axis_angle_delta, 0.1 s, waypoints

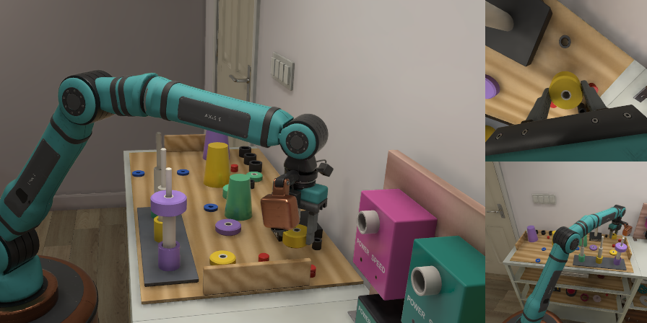R 946 -88 893, 0 0 -100, 97 -25 0, 56. Base. Camera 1163 -1150 1436, -29 90 -33, 95 32 4

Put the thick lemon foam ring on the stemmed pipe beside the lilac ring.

position: -6.9 -0.9 6.5; rotation: 0.01 -0.02 -1.00 4.7; gripper: 5.2
base: 0.0 0.0 0.0
